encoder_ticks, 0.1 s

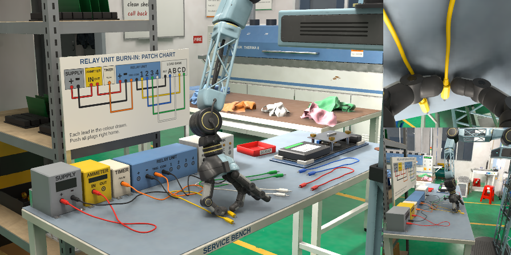R joints 6 86 25 105 108 -29 -5, 438 143 7, -33 -5 -94, -18 -98 12, 8, tips 0 -17 158, 30 125 157, 0 14 160, -30 121 161. Torso joints 853. Base. Camera -629 1091 571, 78 -59 -21, -61 -79 -1
2121,3029,2329,3247,3282,1714,1993,8,0,-17,158,30,125,157,0,14,160,-30,121,161,853,0,0,2048

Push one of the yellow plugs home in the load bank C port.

2121,3031,2328,3244,3285,1711,1992,1,0,-14,158,30,126,156,0,9,160,-30,125,157,853,0,0,2048
